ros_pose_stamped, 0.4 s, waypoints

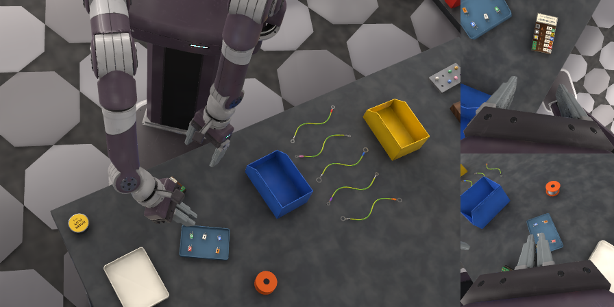R 512 138 106, 1 70 -71, 100 -3 -1, 9. L 311 131 92, 22 -14 -97, -54 -84 0, 80. Camera 1086 168 1526, -48 2 -88, -18 98 12
right_pose: {position: {x: 0.5122, y: 0.1377, z: 0.1057}, orientation: {x: -0.667, y: -0.642, z: -0.268, w: 0.267}}
right_gripper: {position: 0.0089}
left_pose: {position: {x: 0.3110, y: 0.1315, z: 0.0921}, orientation: {x: 0.952, y: -0.277, z: 0.124, w: 0.035}}
left_gripper: {position: 0.0802}

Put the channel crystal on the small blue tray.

right_pose: {position: {x: 0.5365, y: 0.1940, z: 0.0655}, orientation: {x: -0.706, y: -0.598, z: -0.291, w: 0.243}}
right_gripper: {position: 0.0000}
left_pose: {position: {x: 0.3086, y: 0.1330, z: 0.0915}, orientation: {x: 0.953, y: -0.277, z: 0.122, w: 0.035}}
